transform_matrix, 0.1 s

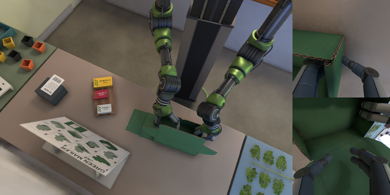R 512 -48 985, 58 52 -63, -21 84 50, 40, tips 0 -29 145, 12 28 146, -12 29 146. L 469 117 886, 19 -17 -97, 8 98 -16, 3, tips 0 8 142, 12 -12 145, -12 -12 145. Base. Camera 820 -75 1936, -42 -13 -90, -30 95 1
right matrix: -0.787 -0.209 0.580 0.512 0.156 0.843 0.516 -0.048 -0.596 0.496 -0.631 0.985; gripper: 0.040; thumb: 0.000 -0.029 0.145; index: 0.012 0.028 0.146; middle: -0.012 0.029 0.146
left matrix: -0.978 0.083 0.192 0.469 0.049 0.983 -0.175 0.117 -0.204 -0.161 -0.966 0.886; gripper: 0.003; thumb: 0.000 0.008 0.142; index: 0.012 -0.012 0.145; middle: -0.012 -0.012 0.145
base: 0.000 0.000 0.000

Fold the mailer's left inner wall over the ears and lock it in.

right matrix: -0.888 -0.099 0.449 0.517 0.208 0.786 0.583 -0.004 -0.411 0.611 -0.677 0.978; index: 0.012 0.028 0.147; middle: -0.012 0.028 0.146
left matrix: -0.979 0.066 0.194 0.469 0.033 0.985 -0.172 0.116 -0.203 -0.162 -0.966 0.885; gripper: 0.001; thumb: 0.000 -0.012 0.131; index: 0.012 0.010 0.134; middle: -0.012 0.010 0.134
